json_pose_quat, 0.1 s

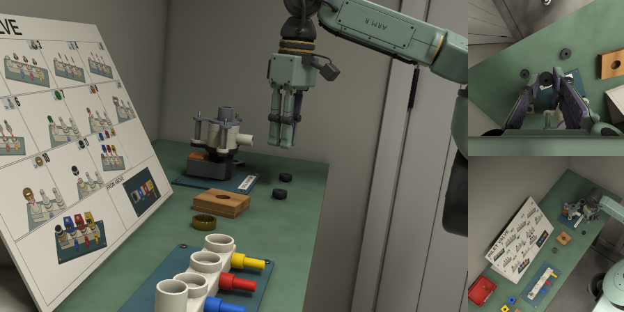R 506 -341 102, 0 0 -100, 42 91 0, 24. Base. Camera 409 593 261, 19 -96 -21, -97 -22 10
{"arm": {"position": [0.506, -0.341, 0.102], "rotation": [0.001, -0.213, -0.977, -0.002], "gripper": 0.024}, "base": [0.000, 0.000, 0.000]}

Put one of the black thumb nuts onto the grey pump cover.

{"arm": {"position": [0.537, -0.341, 0.143], "rotation": [0.001, -0.188, -0.982, -0.002], "gripper": 0.019}}
